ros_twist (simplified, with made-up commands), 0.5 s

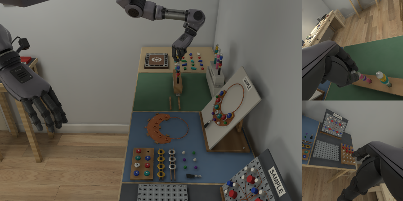R 430 -399 373, 0 0 -100, 100 0 0, 96, tips 15 -12 123, 26 105 124, 5 106 125, -16 106 122, -40 102 103. L 400 487 159, 0 0 -100, 44 90 0, 5, tips 14 -36 124, 21 -55 126, 5 -57 125, -12 -43 55, -28 -40 51. Base. Camera 942 -742 777, -42 72 -55, 87 49 -1

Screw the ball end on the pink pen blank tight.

right_twist: {linear: {x: 0.000, y: 0.000, z: 0.000}, angular: {x: 0.00, y: 0.00, z: 0.00}}
right_gripper: {position: 0.096}
right_thumb: {thumb_x: 0.000, thumb_y: 0.000, thumb_z: 0.000}
right_index: {index_x: 0.000, index_y: 0.000, index_z: 0.000}
right_middle: {middle_x: 0.000, middle_y: 0.000, middle_z: 0.000}
right_ring: {ring_x: 0.000, ring_y: 0.000, ring_z: 0.000}
right_little: {little_x: 0.000, little_y: 0.000, little_z: 0.000}
left_twist: {linear: {x: 0.000, y: 0.000, z: 0.000}, angular: {x: 0.00, y: 0.00, z: 0.02}}
left_gripper: {position: 0.006}
left_thumb: {thumb_x: -0.003, thumb_y: 0.029, thumb_z: 0.010}
left_index: {index_x: 0.002, index_y: -0.019, index_z: 0.007}
left_middle: {middle_x: 0.000, middle_y: -0.014, middle_z: 0.006}
left_ring: {ring_x: 0.000, ring_y: 0.000, ring_z: 0.000}
left_little: {little_x: 0.000, little_y: 0.000, little_z: 0.000}
cmd_vel: {linear: {x: 0.000, y: 0.000}, angular: {z: 0.000}}
